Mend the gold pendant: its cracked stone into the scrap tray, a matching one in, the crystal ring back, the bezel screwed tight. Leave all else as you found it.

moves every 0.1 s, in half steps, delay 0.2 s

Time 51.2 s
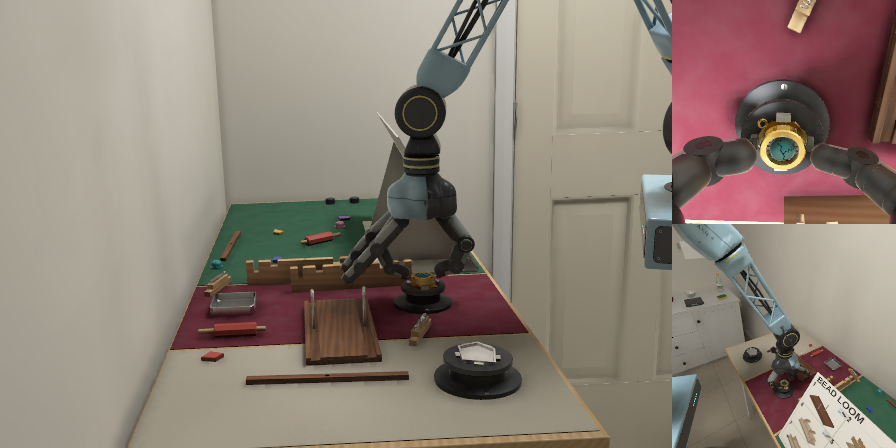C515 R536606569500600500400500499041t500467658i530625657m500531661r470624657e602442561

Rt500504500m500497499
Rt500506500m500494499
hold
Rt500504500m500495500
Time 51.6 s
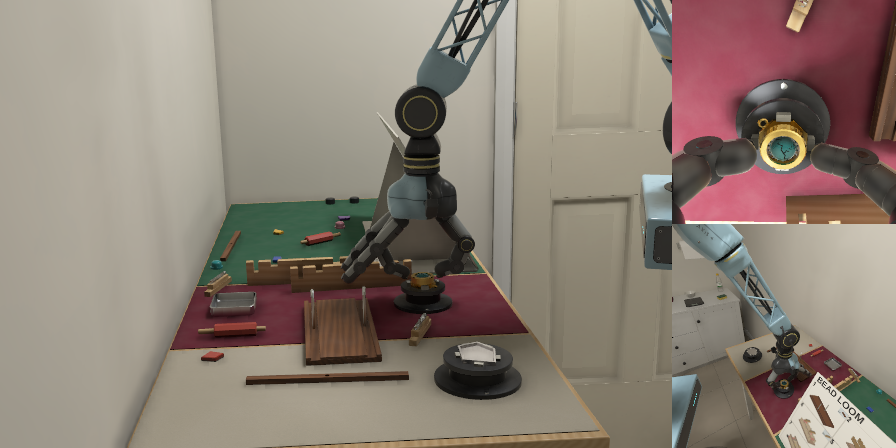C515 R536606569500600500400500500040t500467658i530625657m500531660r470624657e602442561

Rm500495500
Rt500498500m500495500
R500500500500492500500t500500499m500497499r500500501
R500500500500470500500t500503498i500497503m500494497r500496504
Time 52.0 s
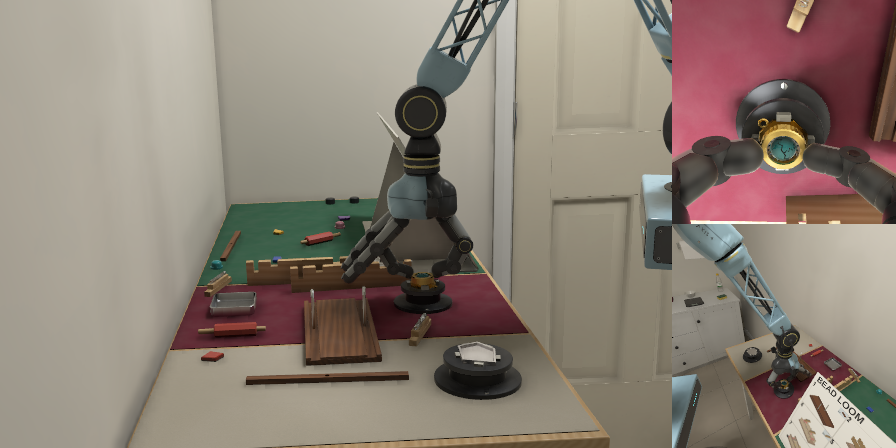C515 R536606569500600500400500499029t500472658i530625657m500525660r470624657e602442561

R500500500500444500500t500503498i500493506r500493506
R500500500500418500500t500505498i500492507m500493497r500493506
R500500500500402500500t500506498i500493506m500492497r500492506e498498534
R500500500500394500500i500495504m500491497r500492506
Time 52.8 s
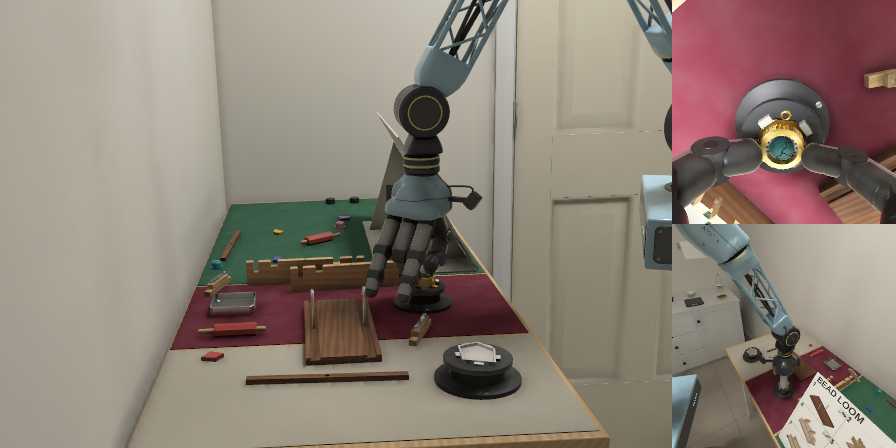C515 R536606569500600500451500413029t500471658i530614666m500524660r470611668e601441571

R498500501500394500500i500497502m500487494r500493504e494502539
R498500501500392500500
R498500501500392500500i500498501r500495503
R498500501500394500500t500508496i500498501r500496502
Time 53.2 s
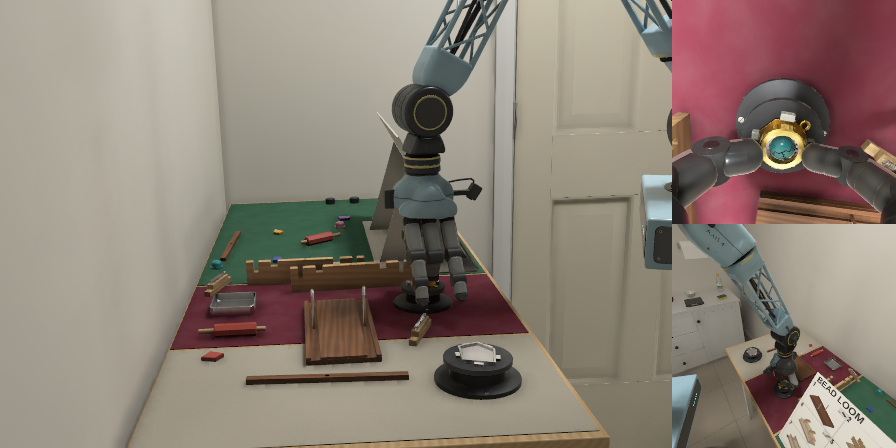C515 R536606569500600501526501403029t500472658i530610669m500524660r470603673e600441580

R498500501500394500500i500496502e493506541
R496500501500394500500i500495503
R496500501500394500500i500495503r500498501
R497500500498420501500i500495503r500498501
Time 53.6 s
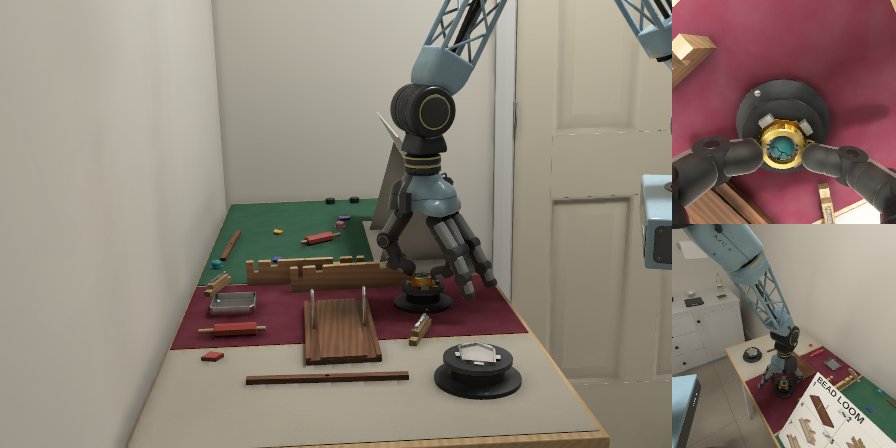C515 R536605569500600501586501449029t500472658i530606671m500524660r470598675e600442589

R497500500498460501500
hold
hold
Rm500487495
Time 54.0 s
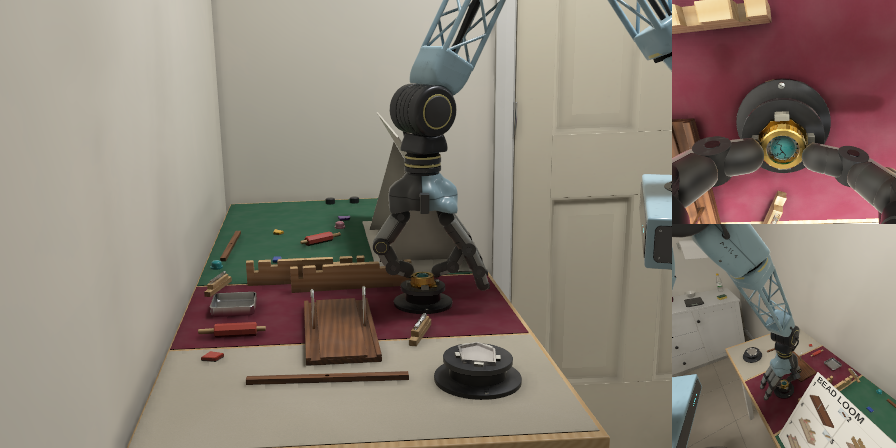C515 R536606569500600500600500494029t500472658i530601674m500524660r470596676e599443596

Rt500503499m500494498
R497500500500502500500t500499500m500499500
Rm500501500
hold
Rt500498500m500501500
R500500500500504500500t500497500m500502500
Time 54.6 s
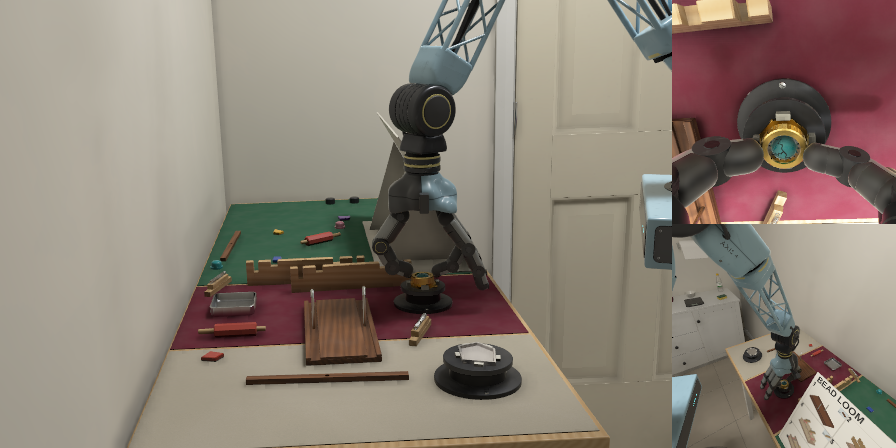C515 R536605569500600500600500494030t500472658i530601674m500525661r470596676e599443596

R500500500500524500500t500495500i500503498m500506500r500504498
R500500500500548500500i500513492r500516491e502496472
R502500499500576500500i500514491m500503500r500517490
R502500499500596500500t500499500i500513491r500516490
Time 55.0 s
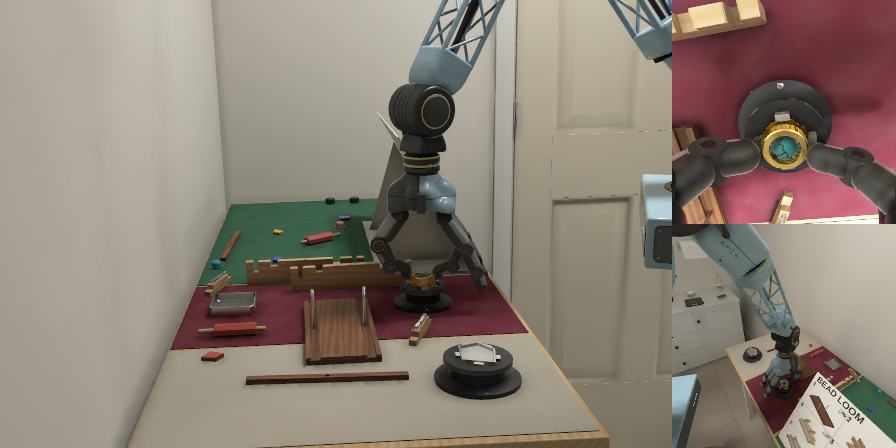C515 R536606569500600500599500483037t500469658i530602673m500529661r470598675e599443595

R500500500500606500500i500509493r500513490
R498500501500608500500i500510492r500511491
R500500500500608500500r500505496
R500500500499608498500i500505496r500503497
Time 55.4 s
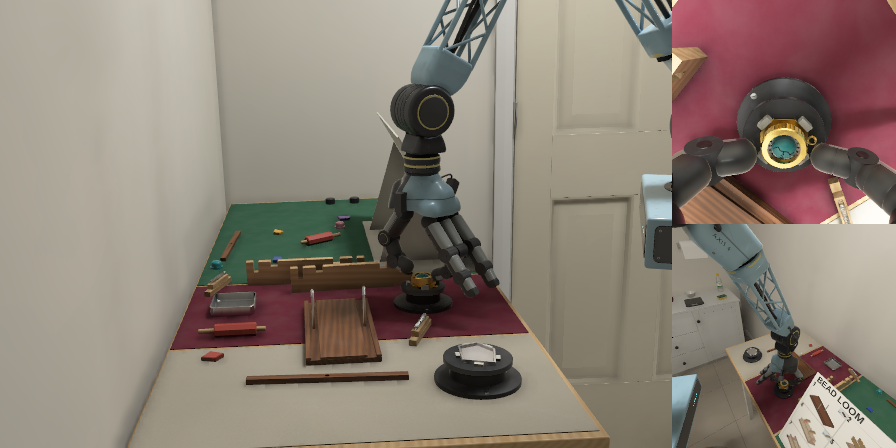C515 R536606569500600500565500424041t500467658i530618663m500531661r470618663e600441587

R500500500499606498500i500502498r500505496e505498454
R500500500500606500500
R502500499500606500500i500502498
R501500502502608499500
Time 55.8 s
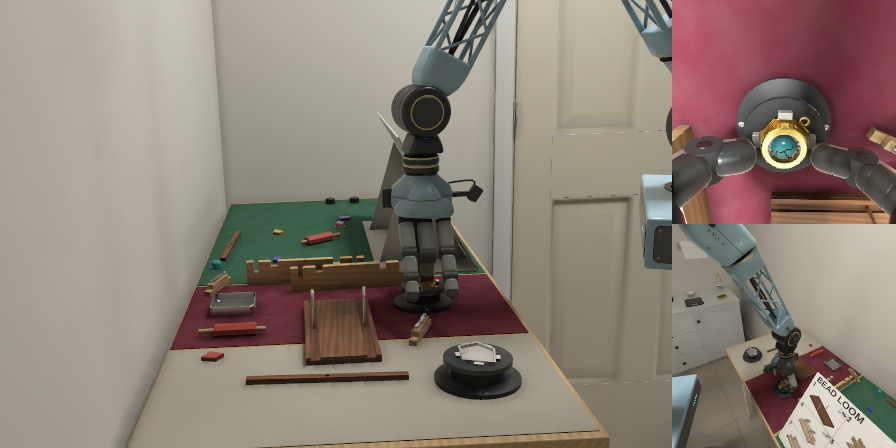C515 R536606569500600500493500400041t500467658i530623659m500531661r470622659e600441579

R500500503502608499500r500501499
R502500499500606500500
R502498499500606500500
R500500500500606500500
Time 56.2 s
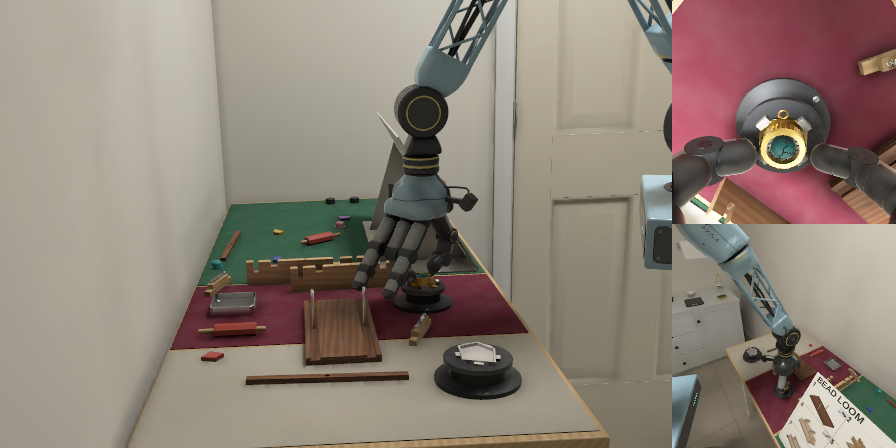C515 R536606569500600500424500435041t500467658i530623659m500531661r470624657e601441570

R499500498500590500500
R500500500500552500500
hold
hold
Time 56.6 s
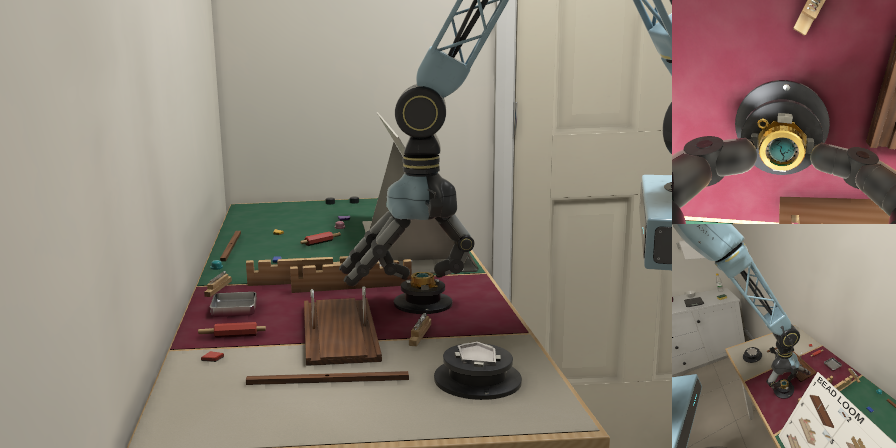C515 R536606569500600500400500498041t500467658i530623659m500531661r470625657e602441562

hold
Rt500504500i500502498m500497500
Rt500506500m500494500
hold
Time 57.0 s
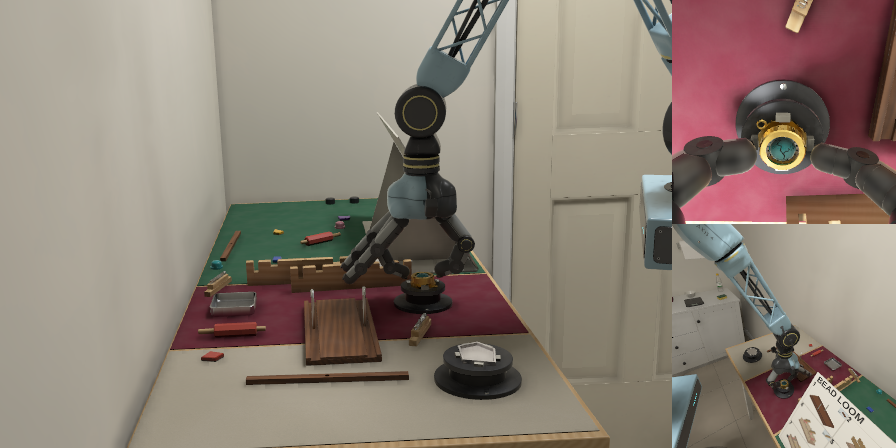C515 R536605569500600500400500500041t500467658i530623659m500531661r470625657e602442561

Rt500504500m500494500
Rt500498500m500494500
R500500500500496500500m500499499
R500502500500476500500t500501499i500502498m500496498r500498502
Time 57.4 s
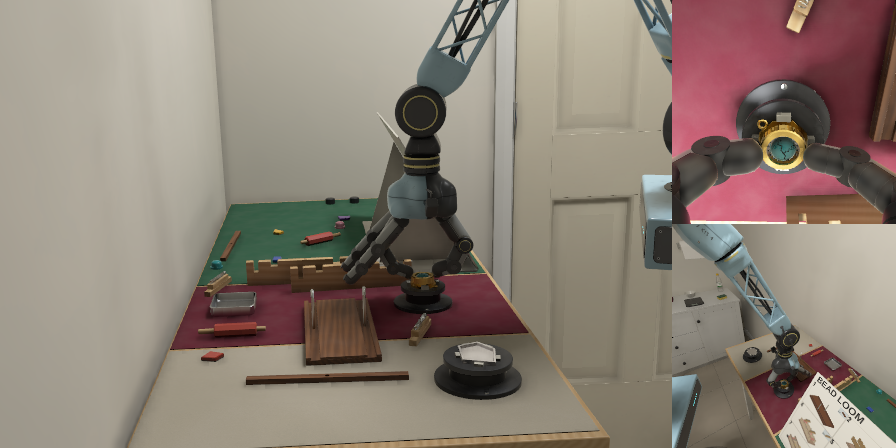C515 R536605569500600500400500500030t500472658i530622660m500525661r470625657e602442561

R501500502500454500500t500503498i500499501m500495497r500494505
R501500502500426500500t500504499i500497502m500494498r500493506e498498523
R501500502500404500500i500497503r500494505
R500500500500394500500t500504499i500496503m500493498r500493506
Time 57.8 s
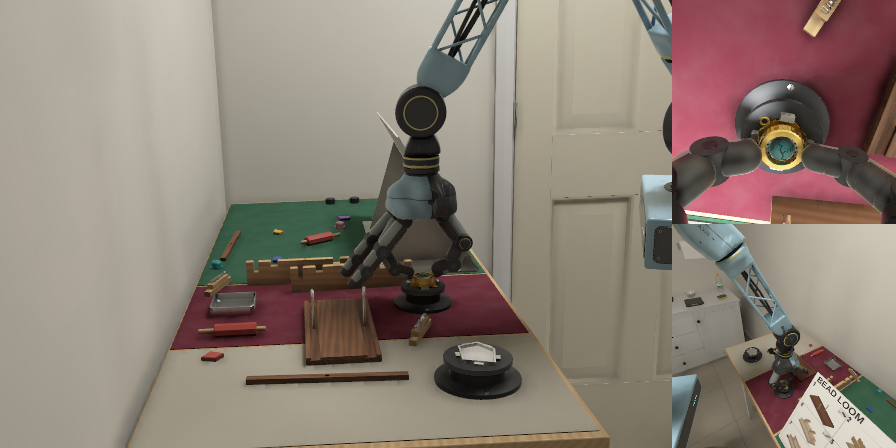C515 R536606569500600500403500477030t500471658i530620661m500524660r470621660e602441563

R500500500500392500500t500504498i500493505m500492497r500492506
R500500500500392500500t500505498i500492505
R500500500500392500500t500506498i500492505m500490496
R500500503500394500500i500492505r500495503
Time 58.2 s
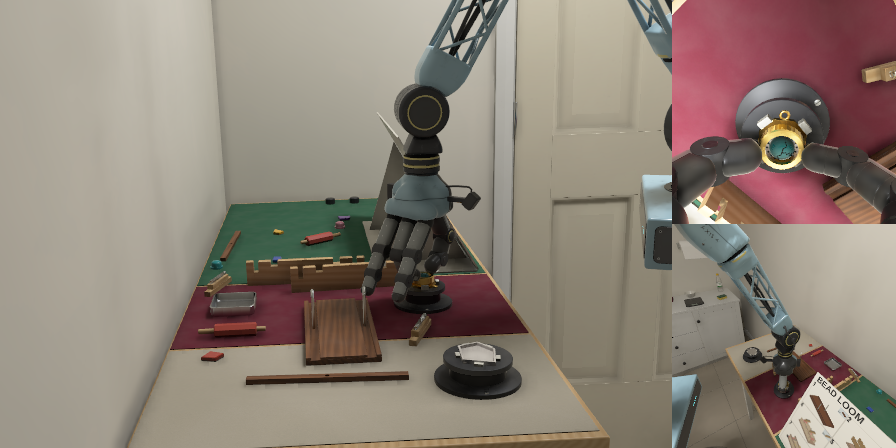C515 R536605569500600500446500416030t500471658i530614666m500524660r470613667e601441571

R500500503500394500500i500492505r500494504
R498500501500394500500i500492505r500493504e496502538
R498500501500392500500t500506497i500492504r500494503
R498500501498392501500
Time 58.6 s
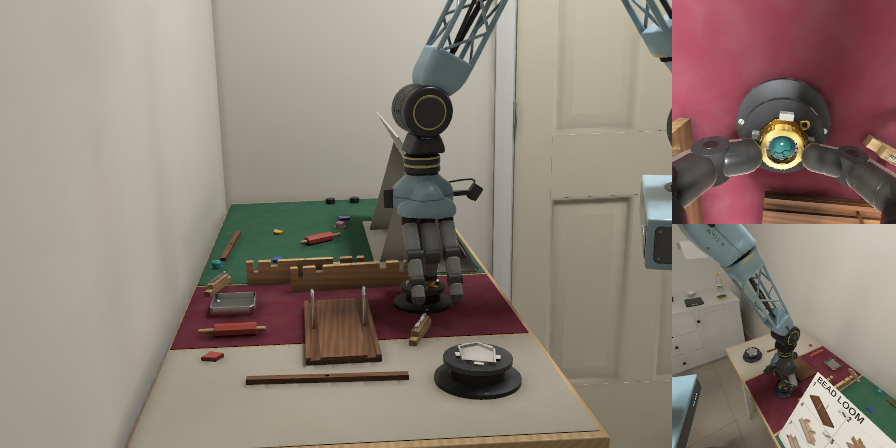C515 R536605569500600501520501402029t500471658i530604672m500524660r470607671e600441580

R498500501498394501500i500495502r500496502
R498500501500394500500i500496502r500495502e493506541
R497500500500394500500
R499500498500408500500r500496502
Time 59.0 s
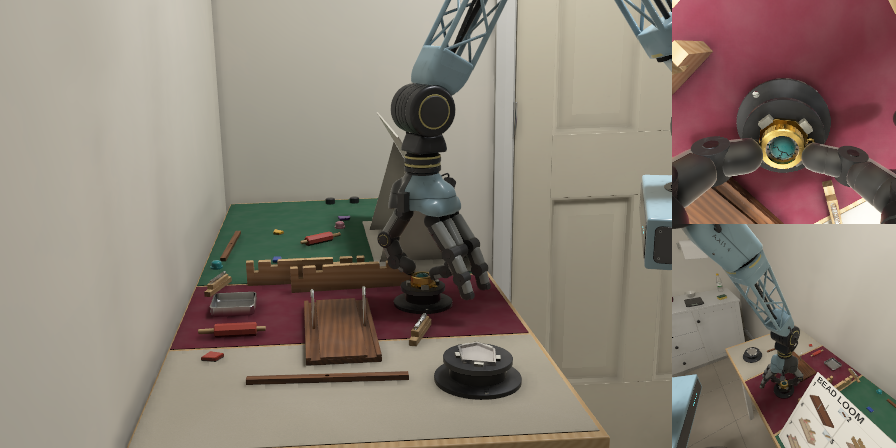C515 R536605569500600500583500444029t500471658i530597675m500524660r470601674e600442589

R500496500500448500500
R502492499
R502490499
R500492500
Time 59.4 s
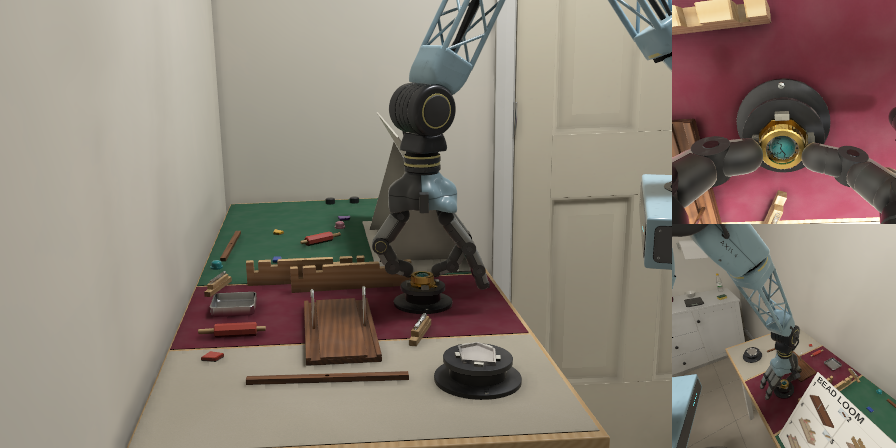C515 R536605569500600501600500494029t500471658i530595676m500524661r470596676e599443596

hold
R500498500
hold
hold
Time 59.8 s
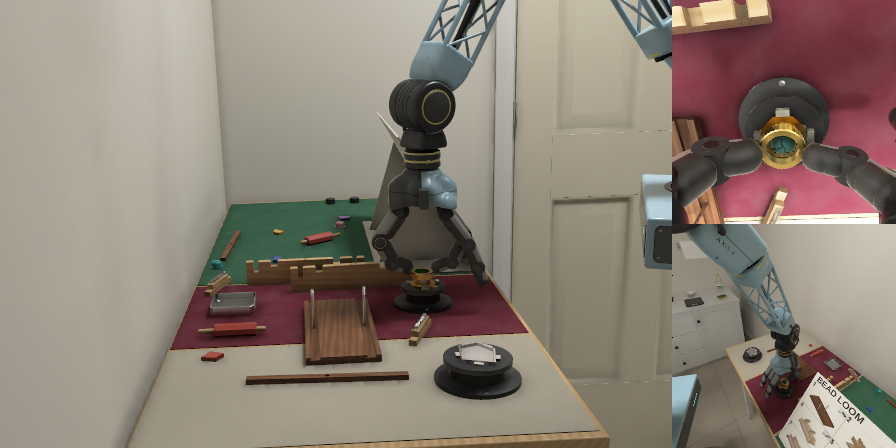C515 R536604569500600500600500493029t500471658i530595676m500524661r470596676e600442596

hold
R500482500
R504468502500504500500t500505498m500490496r500499500
R519468510496528498500t500504498m500491496
R533480519495556497500m500492496
R544490526495576494500
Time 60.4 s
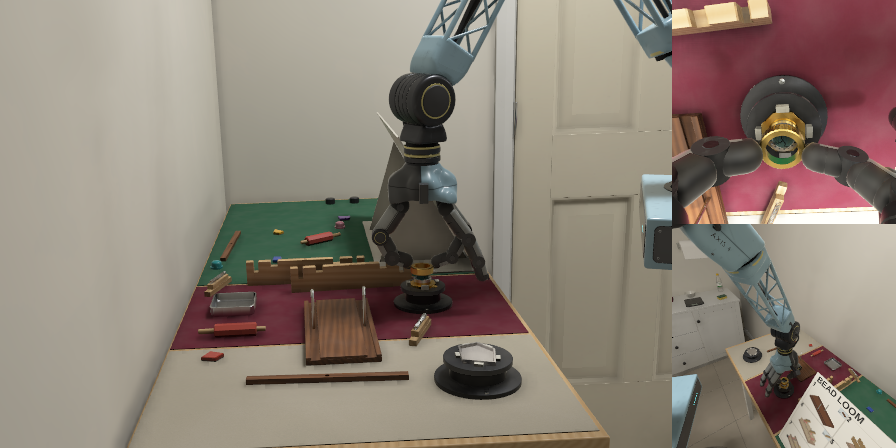C515 R537600569500600500600500492029t500471658i530595676m500524661r470595676e603440596

R549496526493584492500m500493497
R552504526494586490500t500504498i500501499r500501500e528488489
R549512529494582490500r500502499
R536538519496562493500i500502499
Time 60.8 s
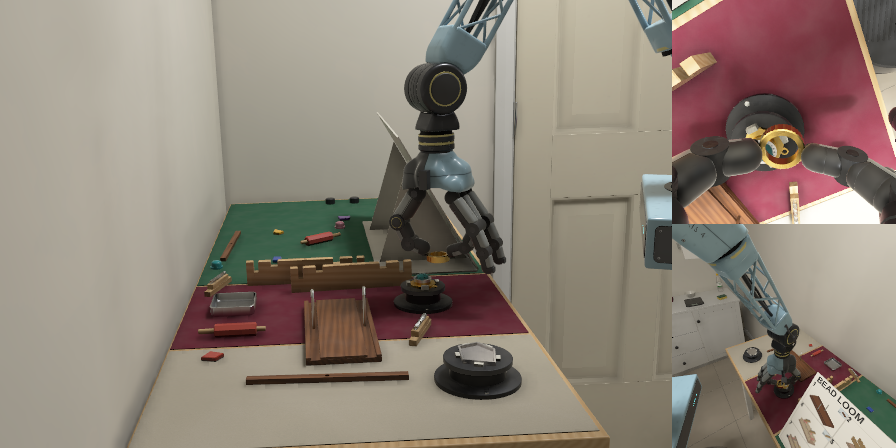C515 R545598573502600496584496446029t500471658i530595676m500524660r470595676e611436595

R523564514499538493500i500503499r500502499
R511570506500518494500
R504558502
R502538499i500501499r500502499
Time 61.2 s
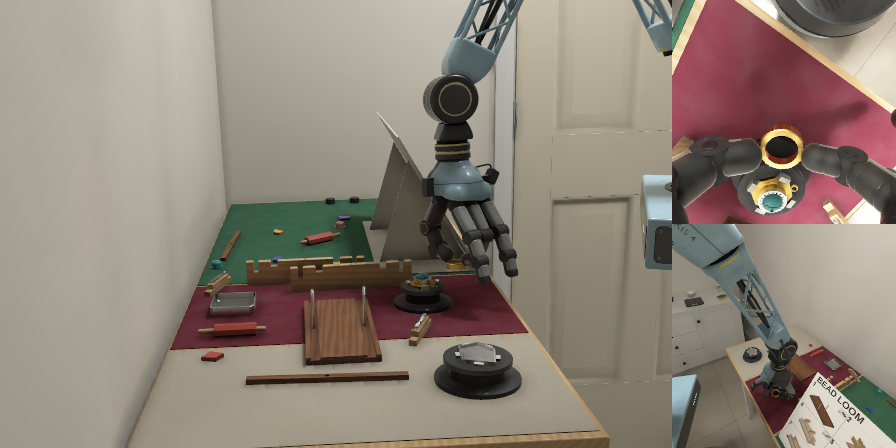C515 R553605577505600491551490415029t500471658i530597675m500524660r470596675e609437595

R500528500
R498514501
hold
hold
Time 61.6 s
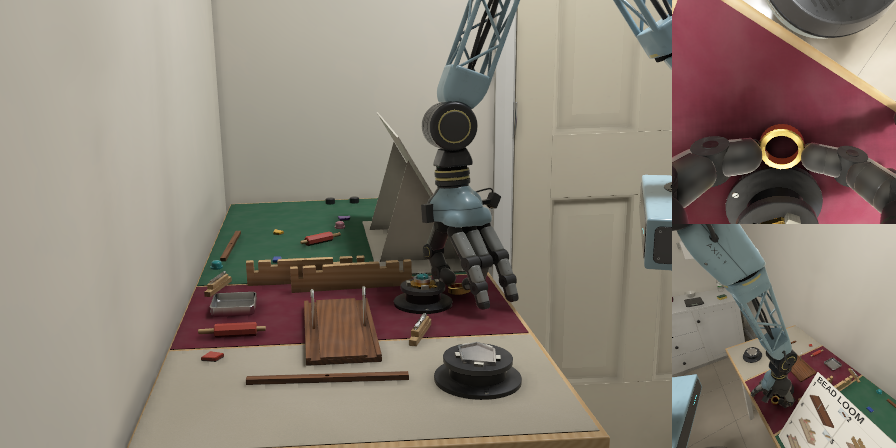C515 R553614577506599491549490413029t500471658i530598674m500524660r470598675e600442596

hold
Rt500503499i500501500m500495498
Rt500501500i500501500m500498500
Rt500499500i500499500m500501500
R500498500i500499500
R500482500t500498500m500502500
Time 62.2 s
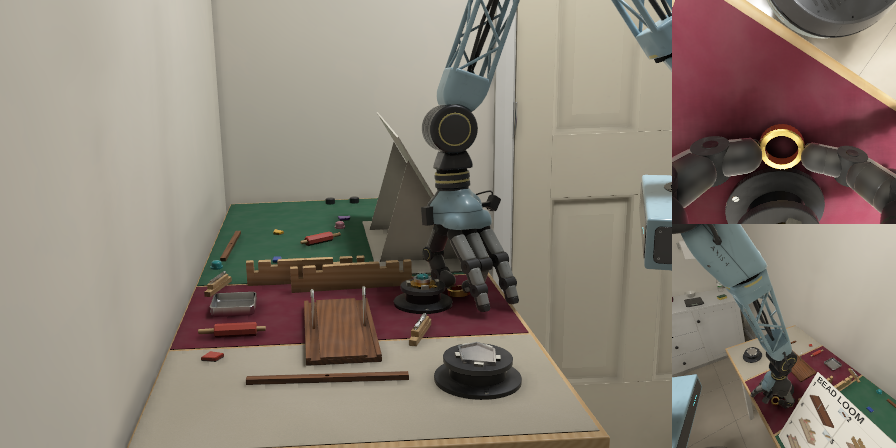C515 R553615578505599491549490413029t500471658i530600674m500524660r470599674e599443596

R499464498t500497500i500508496m500504500r500507496
R484448490503498503500t500495500i500517491m500507500r500515491
R464442481504496505500t500497500i500519488r500516490
R441446466508494506500i500515489r500514490
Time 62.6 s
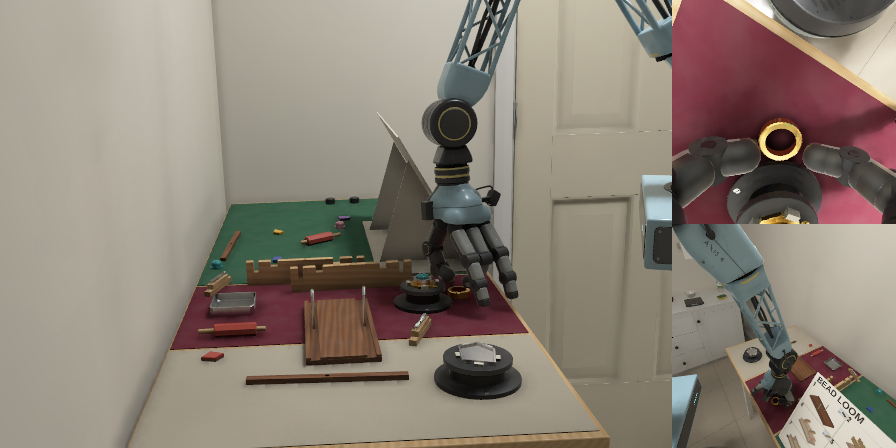C515 R553610577505600492549490413034t500469658i530603672m500526661r470602672e605439595

R429456461511492506500i500506495r500511492
R436470463510494505500i500510491r500508494
R454480474508496503500i500509492r500506495
R478488487i500508493
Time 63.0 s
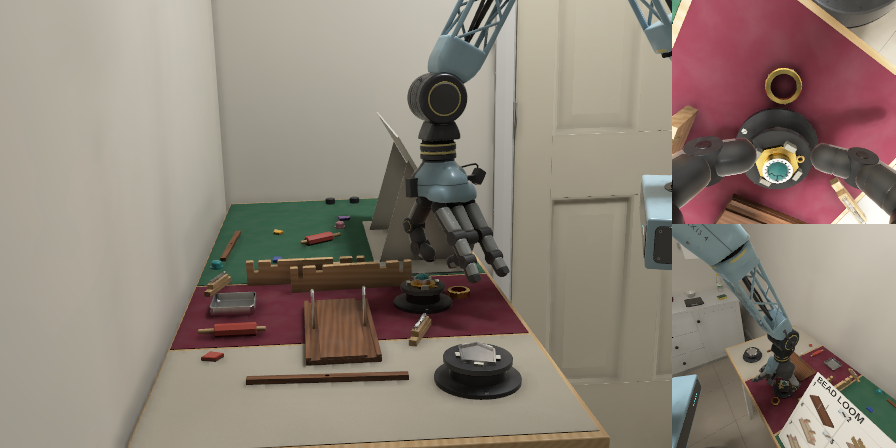C515 R542601572501600497553497415042t500466658i530616664m500531661r470618662e607438589

R493496495i500505496r500502498
Ri500504496
Ri500501499
R500504500t500503500m500498500
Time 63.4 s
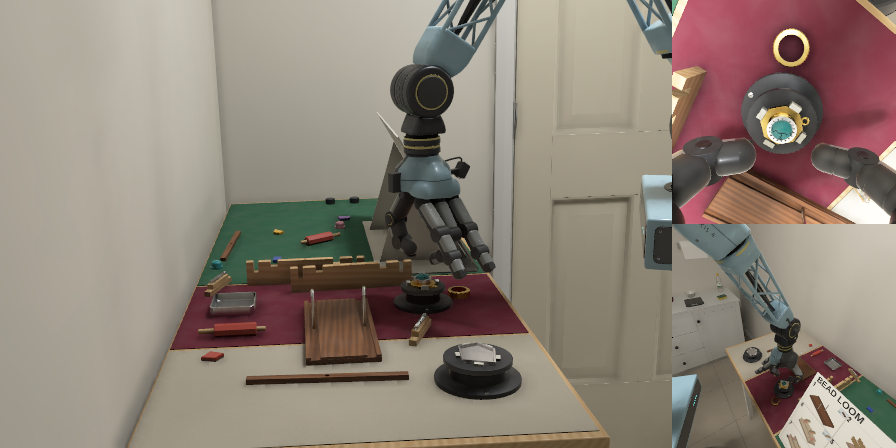C515 R536598568500600500554500416042t500466658i530624658m500531661r470624657e606438586

R500522500t500502499m500498499
R500540503t500504499i500496504m500495498r500497503
R500544503499498498500t500500499i500499500m500499500r500501500
R501534502t500502499i500499501m500497499r500499501
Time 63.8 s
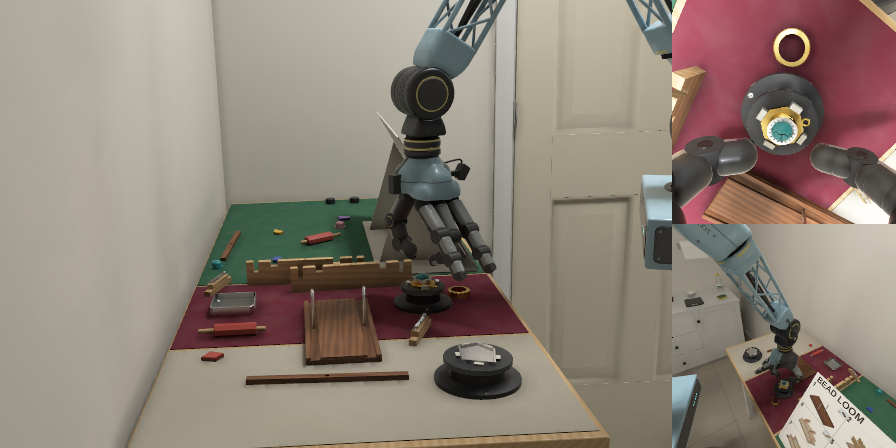C515 R536599568500600500554500416039t500468658i530625657m500530660r470624657e605439586

R501518502t500500501i500502498m500500501r500501499
Rt500501500i500501499m500498500
R500500500t500503500i500496503m500496499r500495504
Rt500501500i500501499m500501500r500501499
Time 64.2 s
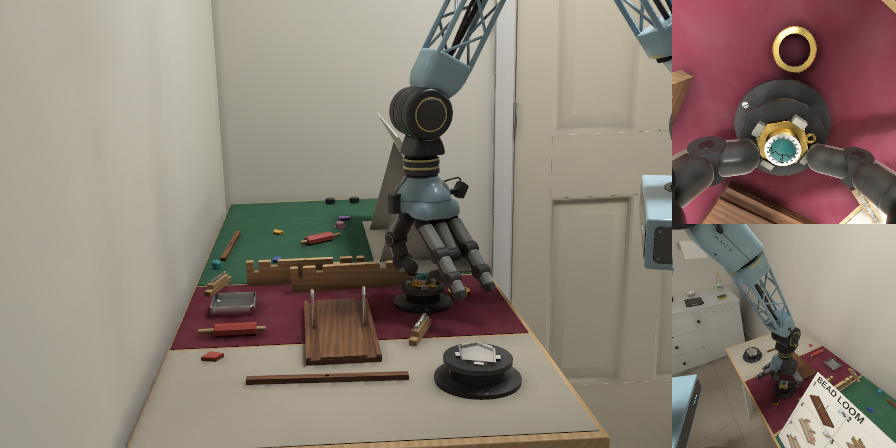C515 R536607569501600500555499416035t500469657i530624658m500528659r470623658e599442586

Rt500501500m500499500
Rt500504500m500497501
hold
Rt500505500m500496500
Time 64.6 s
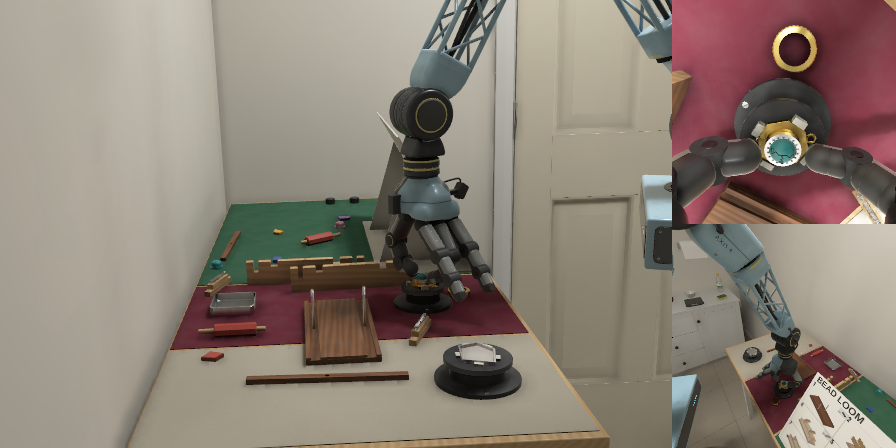C515 R536607569500600500555500416032t500471658i530624657m500526659r470624657e599442586

Rt500504500m500495500
Rm500495500
Rt500503500m500495500
Rt500500499i500499501m500498499r500499501
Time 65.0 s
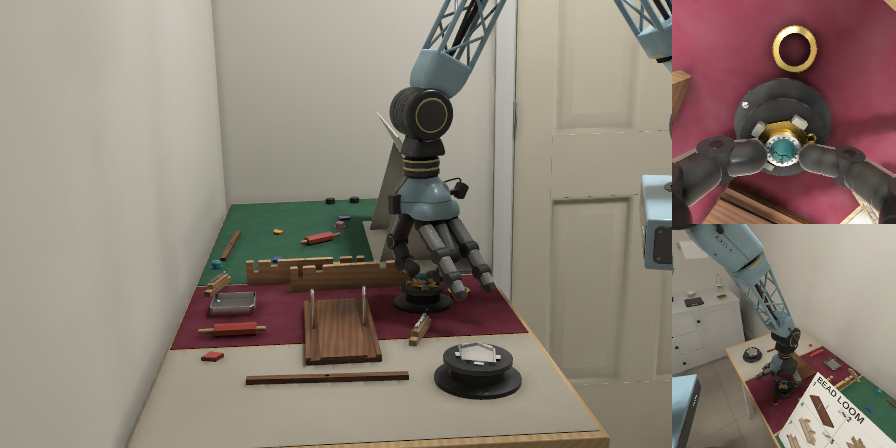C515 R536607569500600500555500416023t500475658i530625657m500521660r470624657e599442586

Rt500501498i500494505m500496498r500495505
Ri500493506r500493506
Rt500503498i500492506m500495498r500493506
R500498500i500492506r500493505
R500494500i500492506r500493505
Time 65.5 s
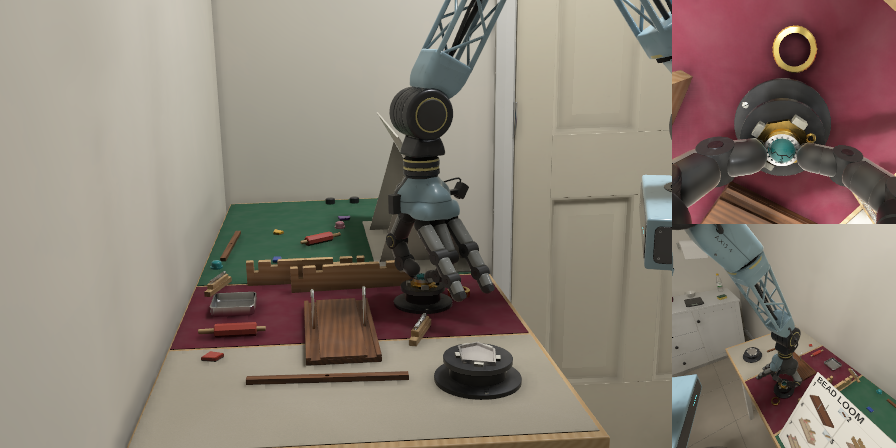C515 R536607569500600500555500416022t500475658i530620661m500520660r470621660e599442586

R500490500i500492505r500493505
R500488500i500493505r500493505
hold
hold
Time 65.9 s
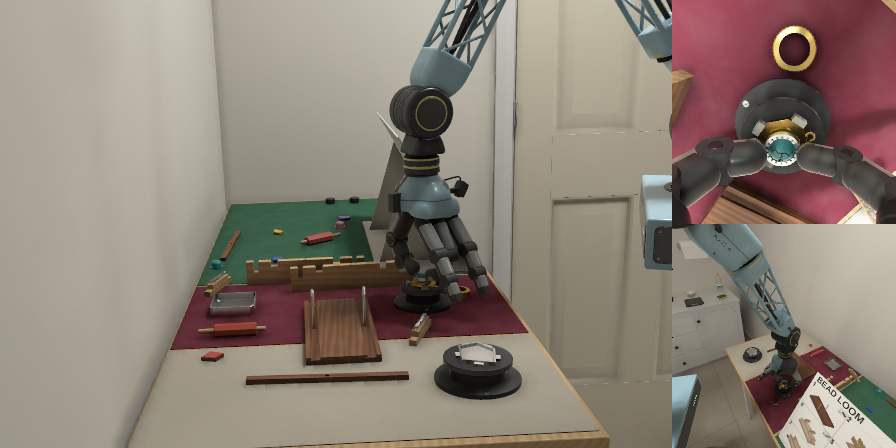C515 R536606569500600500555500416022t500475658i530611668m500520660r470612667e600442586

hold
R503482500500502500500e518488493
R509464495498508501500
R529460475496534501500
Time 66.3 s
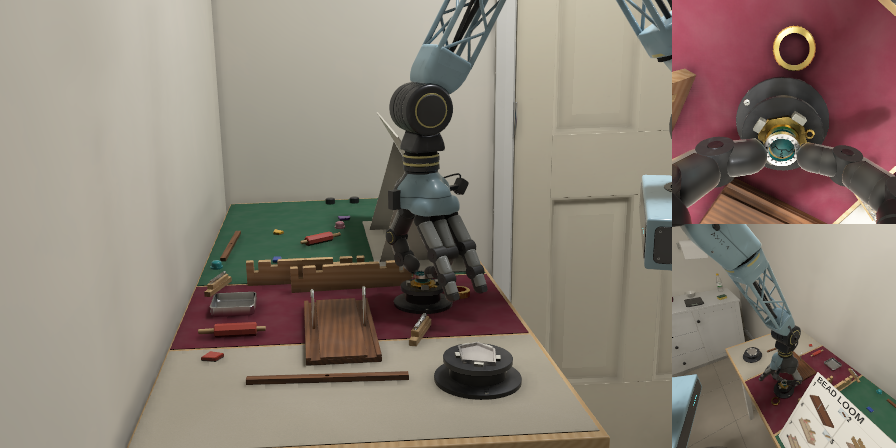C515 R536605569500600500555500416022t500475658i530606671m500520660r470608670e600441587

R551472455492560499500
R565492441490578498500
R569512440489582496500
R559546452489568496500
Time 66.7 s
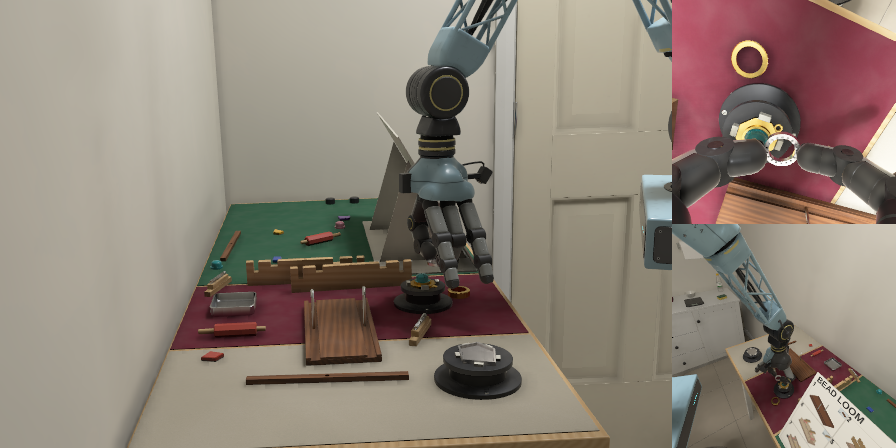C515 R545598560499600495520496402022t500475658i530606671m500520660r470607670e611435581

R542572466492548497500
R524576482495528497500
R512562489496514498500
R505542496
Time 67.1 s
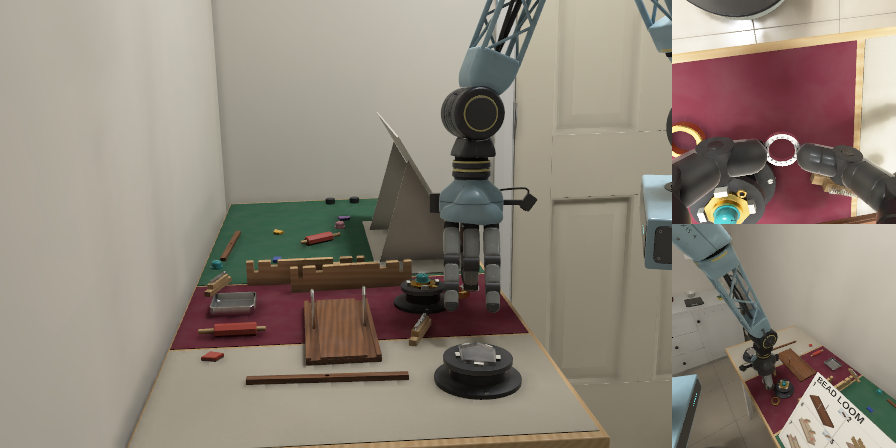C515 R554608553498600491484490402022t500475658i530606671m500520660r470607670e609437578

R502528499
R500514500
hold
hold
